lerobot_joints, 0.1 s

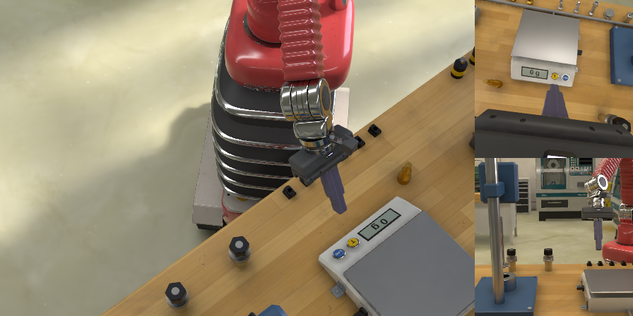R joints -12 15 108 25 36 129, 603 189 965, 33 32 -89, 71 -71 1, 0. Camera 1229 110 2255, -48 -10 -87, -13 99 -4
{"j1.pos": -11.6, "j2.pos": 15.3, "j3.pos": 107.5, "j4.pos": 24.8, "j5.pos": 36.2, "j6.pos": 129.0, "grip.pos": 0}

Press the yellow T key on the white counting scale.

{"j1.pos": -11.7, "j2.pos": 16.3, "j3.pos": 107.1, "j4.pos": 25.5, "j5.pos": 36.0, "j6.pos": 128.6, "grip.pos": 0}
